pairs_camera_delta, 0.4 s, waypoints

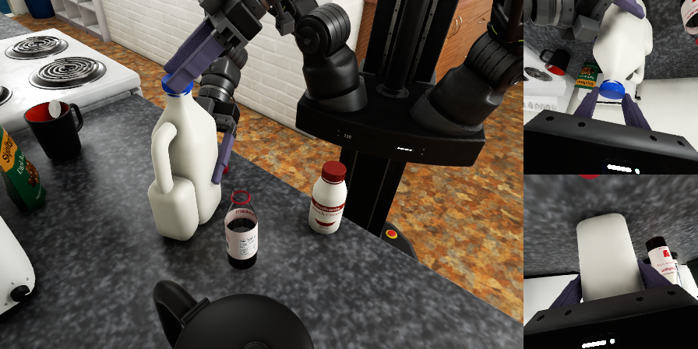R -133 -5 656, -24 94 -23, 96 20 -19, 90. L -131 -151 528, -73 63 27, 28 63 -73, 45. Camera 512, 2 -76 -65

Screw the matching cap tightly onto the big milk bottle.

R: position x=+0 y=+0 z=+0 rotation rx=+0.0 ry=+0.1 rz=-0.3 grip=-2 | L: position x=-1 y=+1 z=+2 rotation rx=-0.5 ry=+19.6 rz=+16.5 grip=-8
